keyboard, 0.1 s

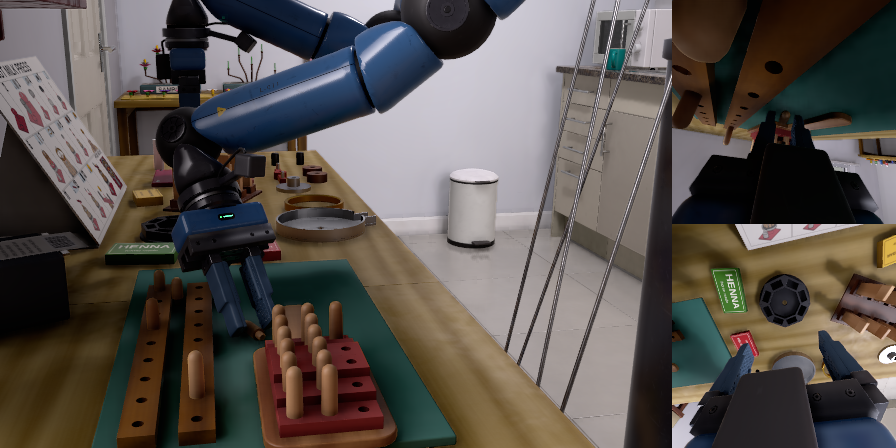R -220 150 1108, 0 100 0, -18 0 98, 94. L -87 289 700, 36 74 -57, 85 0 53, 25. Base. Camera 316, 0 26 97, 100 0 0

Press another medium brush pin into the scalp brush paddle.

L> x25
